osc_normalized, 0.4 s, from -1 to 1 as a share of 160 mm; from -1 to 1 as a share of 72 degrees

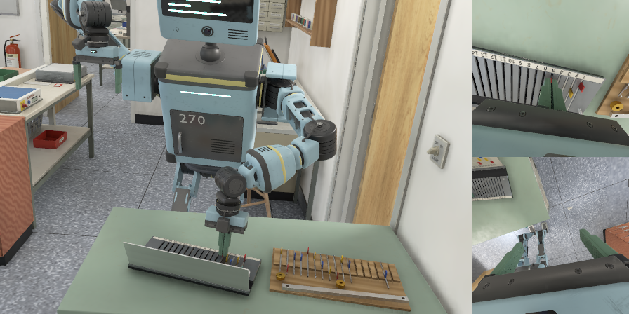R 364 -293 1171, 0 0 -100, 0 -100 0, 110. L 553 136 783, 6 -1 -100, 16 99 0, 2. Base. Camera 1640 227 1477, -93 -7 -35, -10 99 8

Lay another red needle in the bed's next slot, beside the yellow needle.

[0.000, 0.000, 0.000, 0.000, 0.000, 0.000, -1.00, -0.032, 0.001, -0.023, 0.006, 0.024, 0.000, 1.00, 0.000, 0.000, 0.000]
